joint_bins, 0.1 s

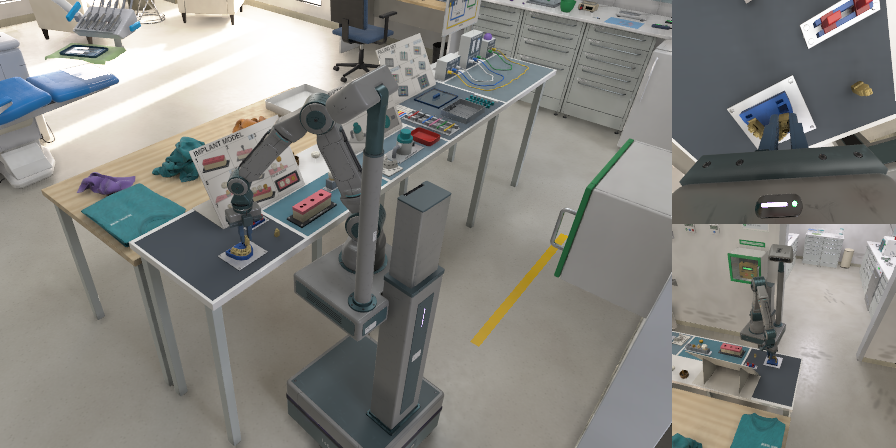R joints -30 19 8 123 -4 39 57, 383 243 57, 0 0 -100, -28 -96 0, 14. Torso joints 502. Base. Camera -815 1036 1179, 56 -57 -60, -70 -71 3

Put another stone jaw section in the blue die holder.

128 128 128 128 128 128 128 0 128 128 128 128
